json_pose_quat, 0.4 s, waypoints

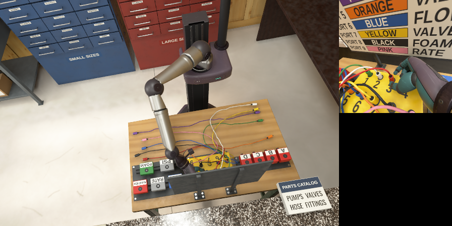R 659 -86 84, -1 70 -71, 100 2 -1, 12, tips 15 28 125, 15 67 126, 6 43 74, -10 40 66, -21 40 59. Base. Camera 1012 -174 1408, -51 -4 -86, 12 99 -12
{"arm": {"position": [0.659, -0.086, 0.084], "rotation": [0.273, -0.649, -0.658, -0.265], "gripper": 0.012, "thumb": [0.015, 0.028, 0.125], "index": [0.015, 0.067, 0.126], "middle": [0.006, 0.043, 0.074], "ring": [-0.010, 0.040, 0.066], "little": [-0.021, 0.040, 0.059]}, "base": [0.000, 0.000, 0.000]}

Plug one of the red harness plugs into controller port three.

{"arm": {"position": [0.640, -0.108, 0.128], "rotation": [0.244, -0.691, -0.628, -0.264], "index": [0.015, 0.066, 0.126]}}
